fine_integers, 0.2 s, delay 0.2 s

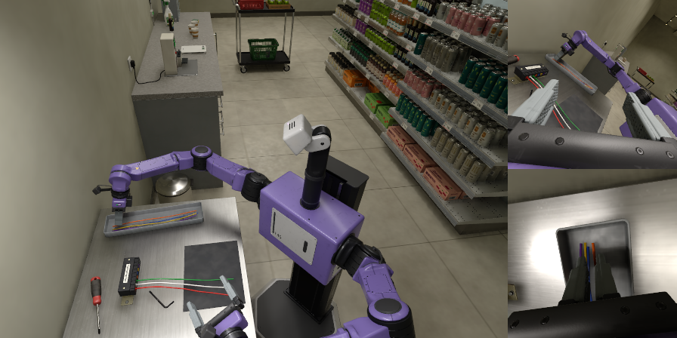R 509 -598 37, 32 6 -95, -47 -86 -21, 14. L 513 30 271, -26 -96 -7, -89 21 40, 94. Base. Camera 741 411 1044, -55 -55 -63, -71 70 2
50925,-59779,3690,-28666,7719,-4461,1360,51313,3014,27123,12775,-11009,6860,9400,0,0,0

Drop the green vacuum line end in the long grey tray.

50523,-56548,9178,-28371,7826,-4425,1372,51304,3034,27125,12773,-11010,6862,9400,1,1,0
